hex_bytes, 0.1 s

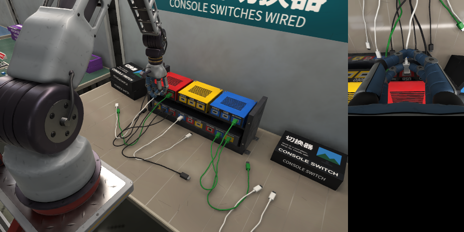R -69 510 866, 1 100 0, -80 1 61, 0, tips 18 -2 146, 18 6 148, -18 13 146, -18 -12 146. Base. Camera 1481, 1 59 80, 100 -2 0

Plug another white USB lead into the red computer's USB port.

7F07FC802800800800FFF800800800800800800800800800800800800800800800
